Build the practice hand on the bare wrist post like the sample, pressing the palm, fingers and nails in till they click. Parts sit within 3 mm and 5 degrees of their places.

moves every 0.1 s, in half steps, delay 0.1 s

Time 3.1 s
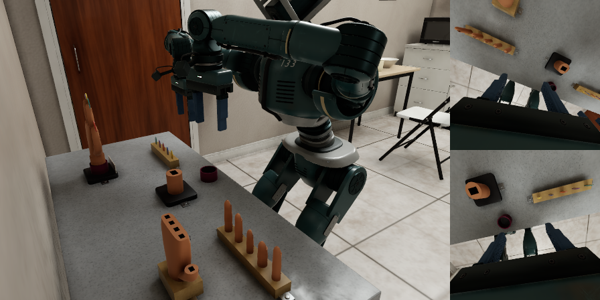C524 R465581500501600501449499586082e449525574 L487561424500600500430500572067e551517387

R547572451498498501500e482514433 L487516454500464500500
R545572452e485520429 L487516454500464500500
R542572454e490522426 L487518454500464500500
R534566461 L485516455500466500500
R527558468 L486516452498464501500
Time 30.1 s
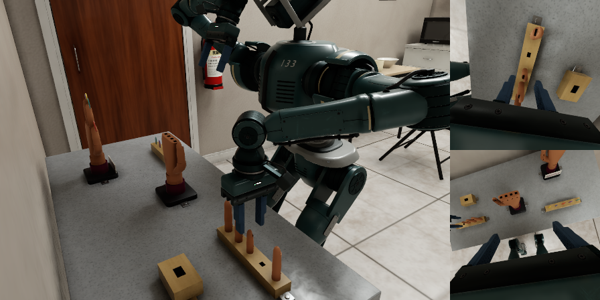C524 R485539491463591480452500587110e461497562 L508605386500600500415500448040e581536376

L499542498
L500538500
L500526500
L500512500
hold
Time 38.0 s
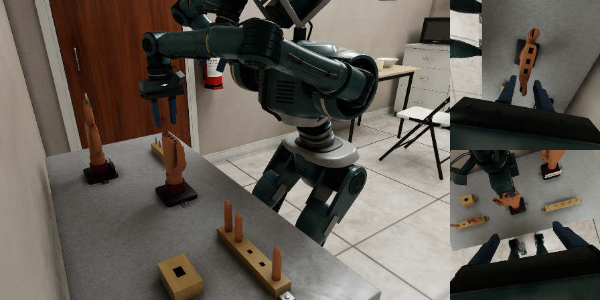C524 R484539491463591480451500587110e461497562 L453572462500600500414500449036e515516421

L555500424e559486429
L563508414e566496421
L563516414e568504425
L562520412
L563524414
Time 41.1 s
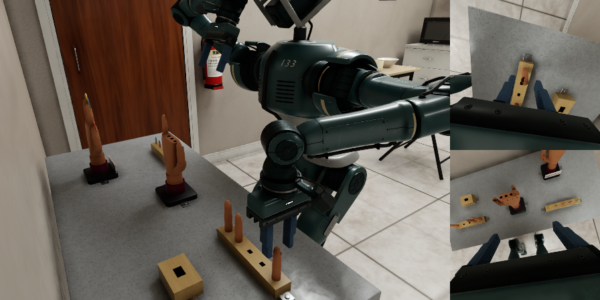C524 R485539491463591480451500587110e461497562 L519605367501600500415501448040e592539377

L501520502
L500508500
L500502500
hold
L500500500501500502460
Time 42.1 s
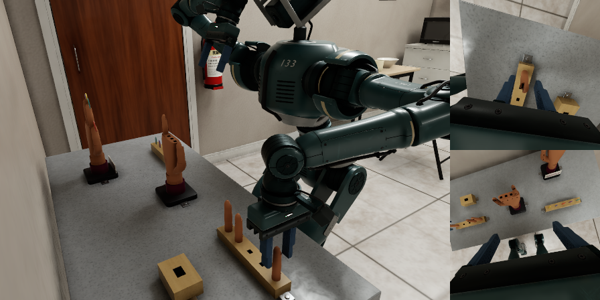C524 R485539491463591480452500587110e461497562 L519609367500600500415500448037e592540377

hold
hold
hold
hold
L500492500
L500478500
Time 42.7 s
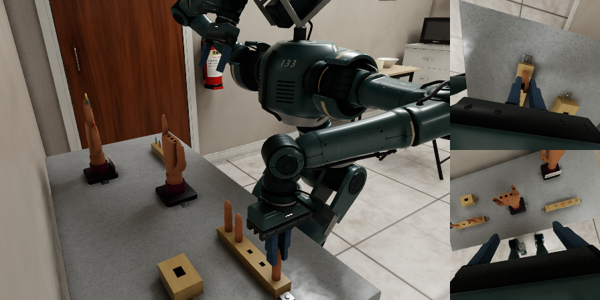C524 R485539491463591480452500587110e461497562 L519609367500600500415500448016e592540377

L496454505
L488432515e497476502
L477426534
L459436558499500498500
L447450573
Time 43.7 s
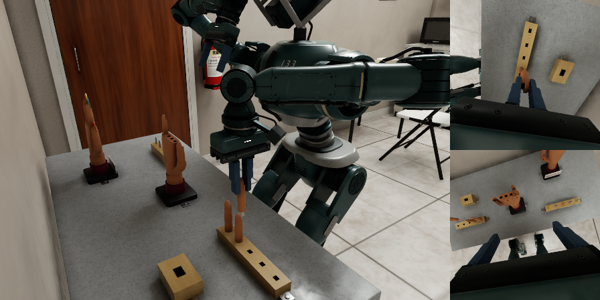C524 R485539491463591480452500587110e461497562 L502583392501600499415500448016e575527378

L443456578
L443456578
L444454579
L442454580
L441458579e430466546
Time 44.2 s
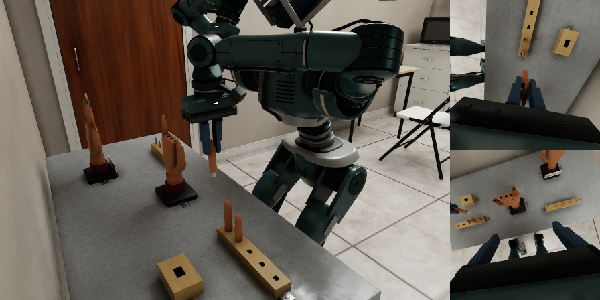C524 R485539491463591480452500587110e461497562 L486570414501600500415500448016e555516385

L442460580e431466552
L444466582e432474556
L440474584e429482560
L439484585e430488565
L439494590e430494569
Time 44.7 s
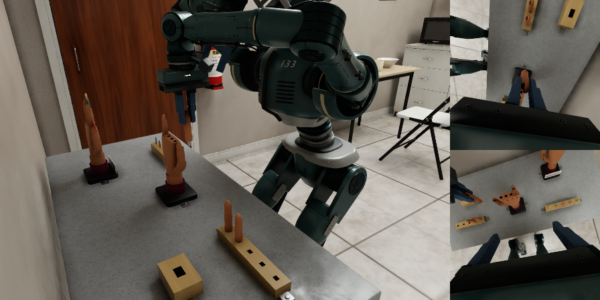C524 R485539491463591480452500587110e461497562 L470560436501600500415500448016e536509400

L443500585e436500570
L448504577
L460508559
L476516537
L489516517
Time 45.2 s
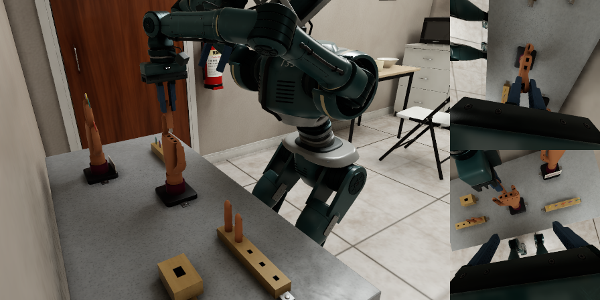C524 R484539491463591480452500587110e461497562 L456560458501600500415501448016e519509419

L496510505
hold
hold
hold
L499502498
L496504498
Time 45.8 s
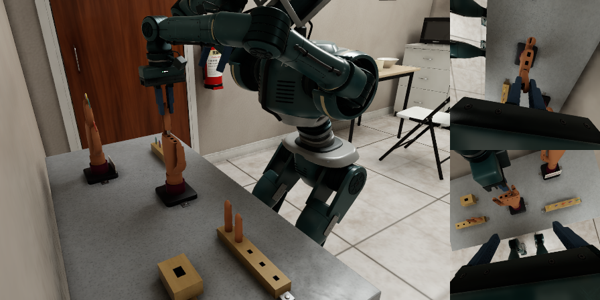C524 R485539491463591480451500587110e461497562 L455563460500600500415500448016e518510420

L496508498
L497512499
L500518500
L500522500
L500530500
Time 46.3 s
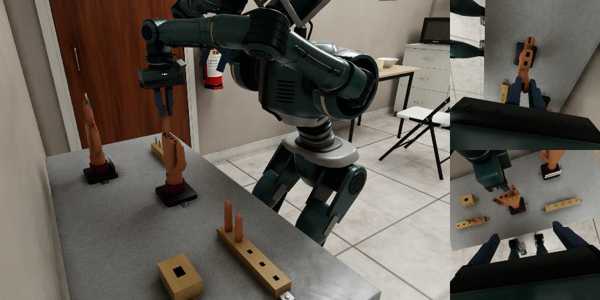C524 R485539491463591480452500587110e461497562 L454564460500600500415500448016e517511420

L500540500
L500550500501502497500
L499558498
L499554498
L499540498
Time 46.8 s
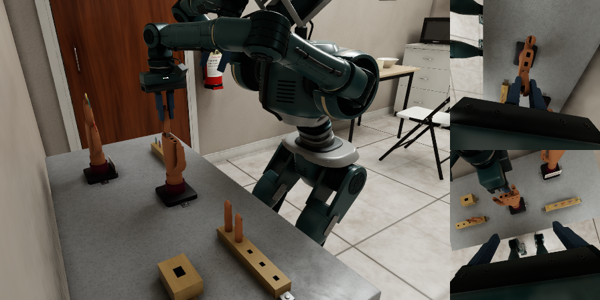C524 R485539491463591480452500587110e461497562 L454567460499600500414499448017e517512419

L499524498
L499514498
L499512498
hold
hold
hold
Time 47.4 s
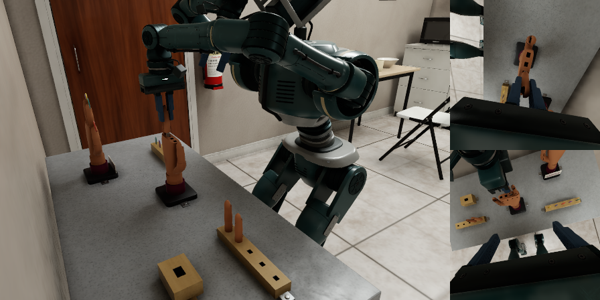C524 R485539491463591480452500587110e461497562 L454567460500600500414500448016e517513419

L499504498
L499496498
hold
hold
hold
hold
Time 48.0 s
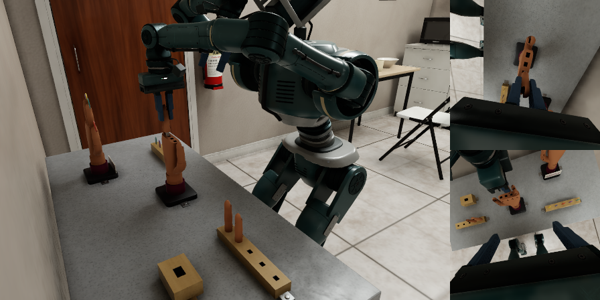C524 R485539491463591480451500587110e461497562 L454567460500600500414500448016e517513419

L500490500
L500482500
L500480500
L500482500
hold
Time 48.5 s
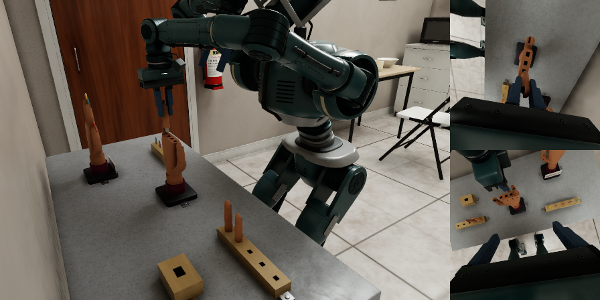C524 R485539491463591480451500587110e461497562 L454563460500600500414500448016e517511420

hold
L500500500
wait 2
L500502500
L500506500
L500510500
L500512500
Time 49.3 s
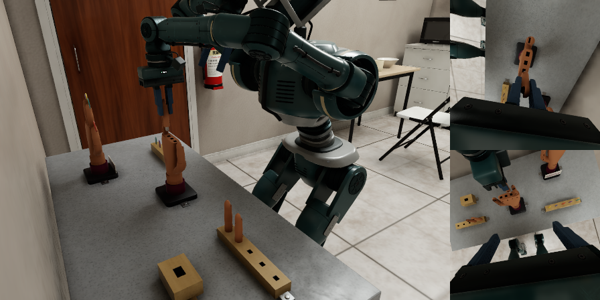C524 R485539491463591480451500587110e461497562 L454563460500600500414500448016e517511420

L500518500
L500524500
L500526500
L502524499
L502530499e499506498
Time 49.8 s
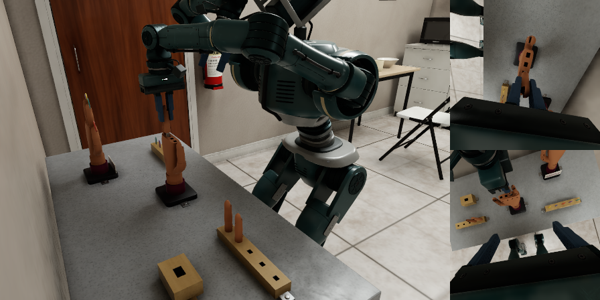C524 R485539491463591480451500587110e461497562 L454567460500600500414500448016e517513419

L500540500e497508499
L500542500
L500538500
L499522498
L499508498
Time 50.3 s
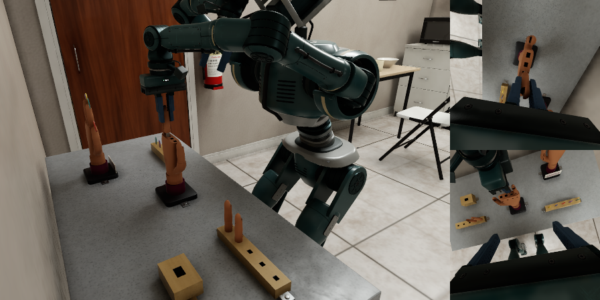C524 R485539491463591480452500587110e461497562 L454568460499600500414499448016e517512419

L499506498
hold
L502506499
hold
hold
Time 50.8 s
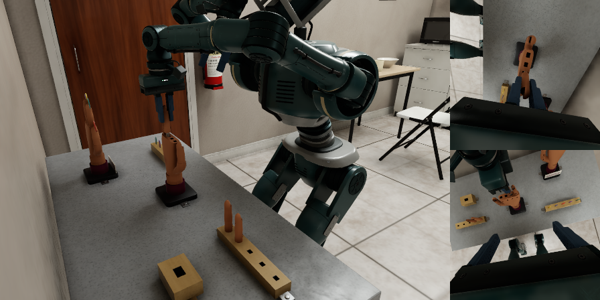C524 R485539491463591480452500587110e461497562 L454568460500600500414500448016e517512419

L500500500
L500496500
hold
L500496500
hold
hold
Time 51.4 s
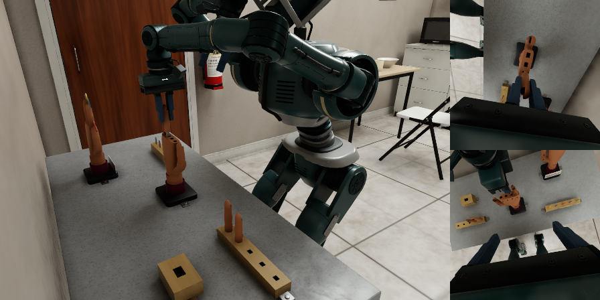C524 R485539491463591480451500587110e461497562 L454567460500600500414500448016e517512419

L500490500
L500480500
L500478500
L500480500
L500488500
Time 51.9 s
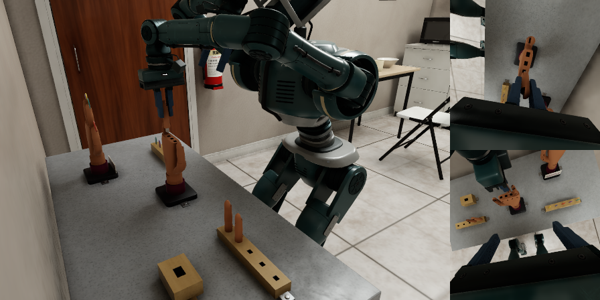C524 R485539491463591480451500587110e461497562 L454564460500600500414500449016e517511420

hold
hold
L500502500
L500506500
L500510500
L500512500
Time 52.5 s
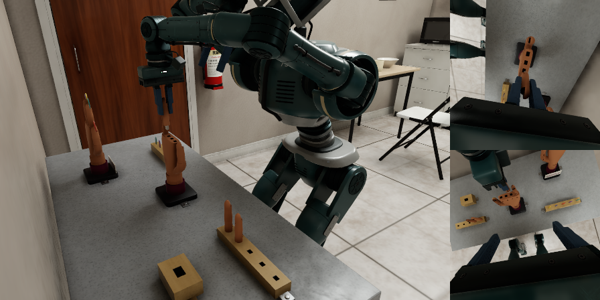C524 R485539491463591480451500587110e461497562 L454563460500600500414500449016e518510420

L500518500
L499524498
L499526498
L502526499
L503526501
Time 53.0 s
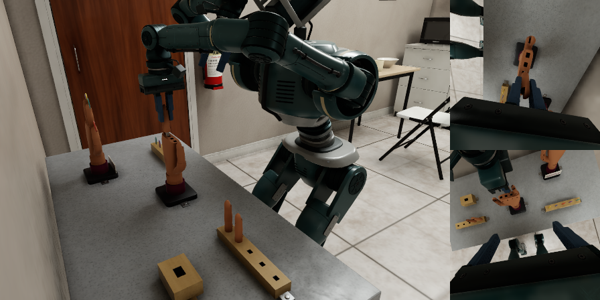C524 R485539491463591480451500587110e461497562 L454568460500600500414500448016e517513419

L501534502
L500536500
L500534500
L500522500
L500508500
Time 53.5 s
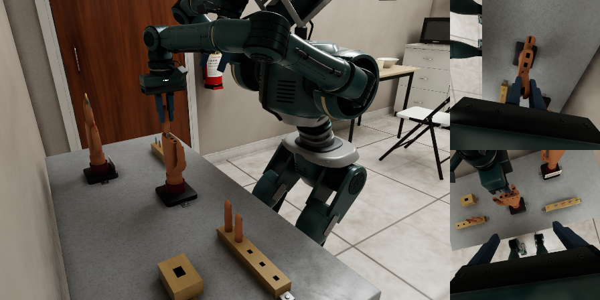C524 R485539491463591480452500587110e461497562 L454568460499600500415499448016e517513419

L500506500
hold
hold
hold
L500500500
L500498500
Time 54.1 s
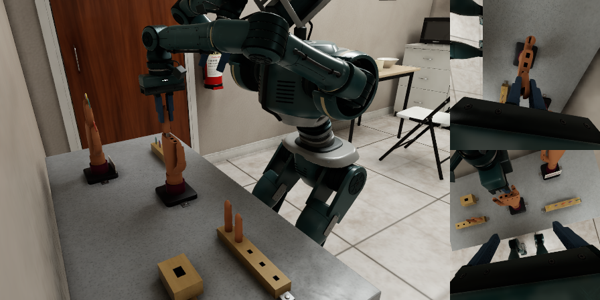C524 R485539491463591480452500587110e461497562 L454568460500600500414500448016e517513419

L500496500
hold
hold
hold
L500490500
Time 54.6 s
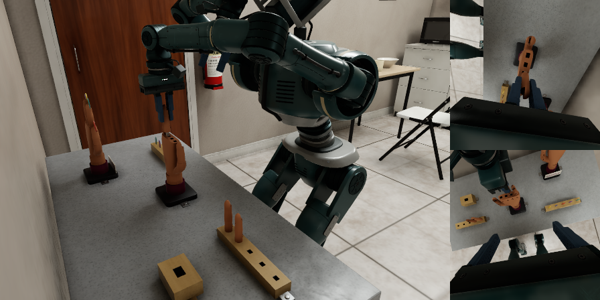C524 R485539491463591480452500587110e461497562 L454568460500600500414500448016e517513419

L501480502
L501476502
L500478500
hold
L500496500
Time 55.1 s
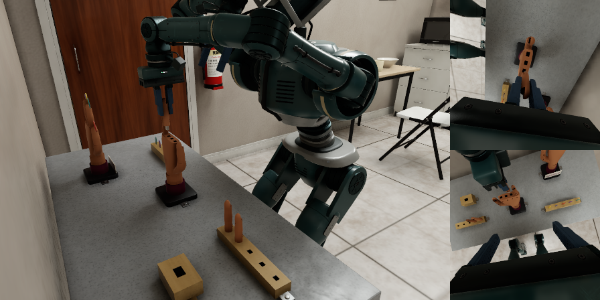C524 R485539491463591480451500587110e461497562 L454563460500600500414500448016e518511420

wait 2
L499502498
L497506499
L497510499
L500514500
L502518499
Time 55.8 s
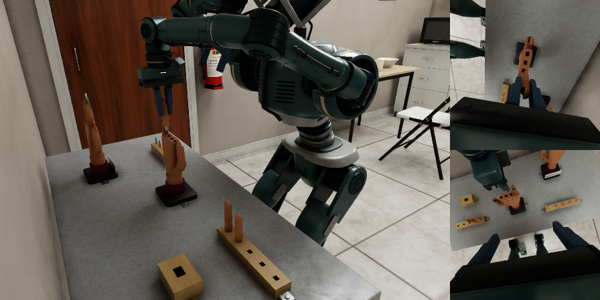C524 R485539491463591480452500587110e461497562 L454563460500600500414500448016e517511420

L502522499
L500526500
L500526500
L500526500
L500534500
